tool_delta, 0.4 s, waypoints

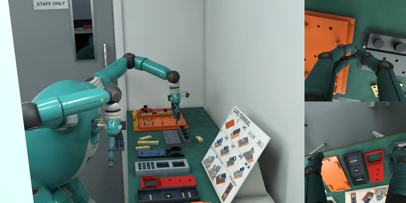R -157 550 1334, 0 100 1, 12 -1 99, 126, tips 0 -75 146, 12 74 147, -12 74 147. L 120 634 2078, 8 99 8, 17 7 -98, 0, tips 0 8 145, 12 -9 148, -12 -3 144. Base. Camera 720, -1 25 97, 100 4 0

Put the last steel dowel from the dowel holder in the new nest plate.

R500500499500500500500 L530435511502500493500t500493497i500511496m500501499 B500500500
